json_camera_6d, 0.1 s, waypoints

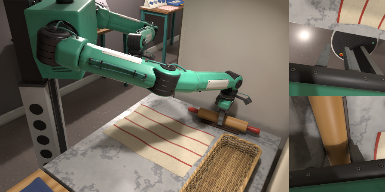R 370 111 1192, -3 86 51, -53 42 -74, 49. L -47 -80 1294, -2 86 51, -59 41 -70, 30. Camera 726, 3 -86 -51
{"right": {"position": [0.370, 0.111, 1.192], "rotation": [0.849, 0.293, -0.439, -0.527, 0.421, -0.738], "gripper": 0.049}, "left": {"position": [-0.047, -0.080, 1.294], "rotation": [0.809, 0.317, -0.495, -0.587, 0.406, -0.700], "gripper": 0.030}}

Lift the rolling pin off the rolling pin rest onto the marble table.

{"right": {"position": [0.370, 0.108, 1.191], "rotation": [0.849, 0.292, -0.439, -0.527, 0.423, -0.737], "gripper": 0.039}, "left": {"position": [-0.047, -0.081, 1.294], "rotation": [0.813, 0.312, -0.493, -0.583, 0.404, -0.705], "gripper": 0.030}}
